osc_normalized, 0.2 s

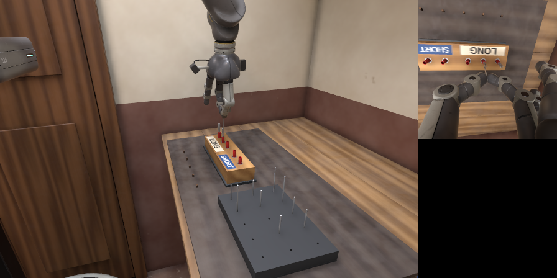R 642 133 173, 0 12 -99, 3 99 12, 0, tips 0 -12 175, 30 95 176, 0 9 178, -30 99 175. Camera 399 -584 397, 24 89 -40, 96 -27 -3

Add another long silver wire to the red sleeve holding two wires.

[0.000, -0.001, -0.035, 0.000, 0.000, 0.000, 1.00, 0.000, 0.000, 0.000, 0.000, 0.000, 0.000, 0.000, 0.000, 0.000, 0.000, 0.000, 0.000]
